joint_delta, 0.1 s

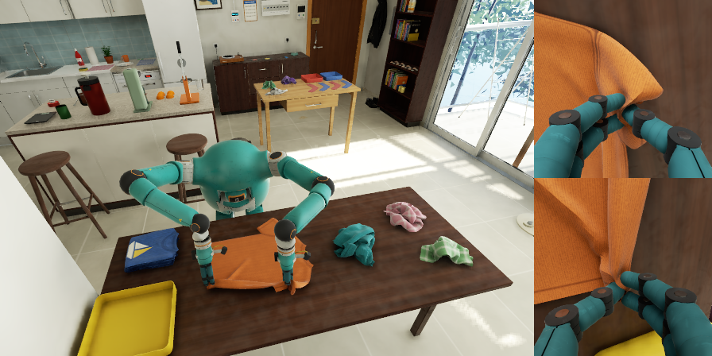R joints 148 58 -114 102 95 -59 68, 597 -109 61, 34 2 -94, 94 8 34, 0, tips 0 -7 146, 12 6 147, -12 5 147. L joints 122 58 -77 77 -88 90 36, 644 182 70, 11 2 -99, 98 -17 11, 0, tips 0 7 146, 12 -6 147, -12 -5 147. Torso joints 312. Base. Camera 1240 75 959, -81 7 -58, 12 99 -5

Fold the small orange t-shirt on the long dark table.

Rt500527484i500479489m500479489 L506539507585490495564500t500474484i500521489m500519490 B500500500
